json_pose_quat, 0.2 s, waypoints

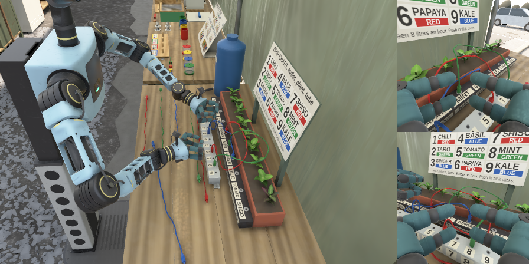R 500 -96 161, 92 40 -1, 40 -91 9, 17, tips 19 -17 109, 19 17 109, -19 17 109, -19 -17 109. L 578 62 163, 73 -65 -23, -66 -75 5, 17, tips 19 16 109, 19 -17 109, -19 -17 109, -19 17 109. Base. Camera 376 -958 926, 9 77 -63, 100 -9 3
{"right": {"position": [0.500, -0.096, 0.161], "rotation": [0.113, -0.687, -0.176, -0.696], "gripper": 0.017, "thumb": [0.019, -0.017, 0.109], "index": [0.019, 0.017, 0.109], "middle": [-0.019, 0.017, 0.109], "ring": [-0.019, -0.017, 0.109]}, "left": {"position": [0.578, 0.062, 0.163], "rotation": [0.236, 0.738, -0.261, 0.575], "gripper": 0.017, "thumb": [0.019, 0.016, 0.109], "index": [0.019, -0.017, 0.109], "middle": [-0.019, -0.017, 0.109], "ring": [-0.019, 0.017, 0.109]}, "base": [0.000, 0.000, 0.000]}

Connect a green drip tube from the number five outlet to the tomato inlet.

{"right": {"position": [0.489, -0.084, 0.169], "rotation": [0.161, -0.643, -0.298, -0.686]}, "left": {"position": [0.546, 0.117, 0.166], "rotation": [0.282, 0.727, -0.370, 0.505], "middle": [-0.019, -0.016, 0.109]}}
